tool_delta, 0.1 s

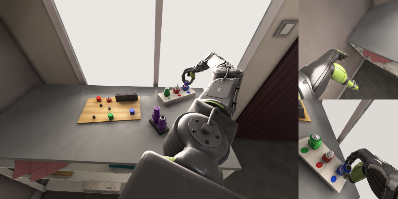R 267 471 723, -3 100 -1, -63 -1 78, 29, tips 14 24 124, 23 69 125, 6 69 126, -10 43 56, -22 42 51. L -548 343 72, 0 100 0, 89 0 -46, 96, tips 15 12 123, 21 -106 124, 4 -106 125, -13 -107 122, -28 -104 102. Base. Head -63 41. Camera 575, 0 66 75, 100 0 0

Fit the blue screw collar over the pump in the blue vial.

R500499502498497500485t502518495i499490498m500491497r500499499l500500500 L500500500 B500500500 E500500
